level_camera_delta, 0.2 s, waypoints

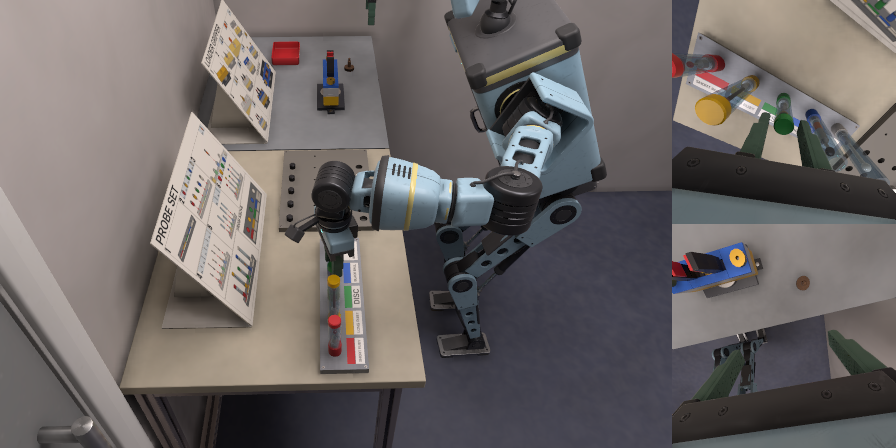R 109 717 1680, 0 100 0, -2 0 100, 110. L -6 826 714, 0 100 0, -31 0 95, 37. Base. Camera 935, 0 70 71, 100 0 0

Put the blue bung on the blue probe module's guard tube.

L500496500 B500500500
